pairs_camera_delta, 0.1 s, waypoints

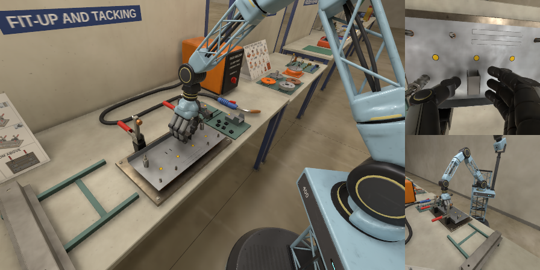R -73 -8 860, -13 82 56, -65 36 -67, 58, tips 0 -38 176, 30 41 177, 0 43 177, -30 42 177. Base. Camera 1433, 5 -77 -64

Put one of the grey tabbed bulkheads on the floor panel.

position x=+0 y=+0 z=+0 rotation rx=+0.4 ry=+0.0 rz=-0.1 grip=+19 thumb thumb_x=+0 thumb_y=-12 thumb_z=+0 index index_x=+0 index_y=+9 index_z=+0 middle middle_x=+0 middle_y=+9 middle_z=+0 ring ring_x=+0 ring_y=+8 ring_z=+0
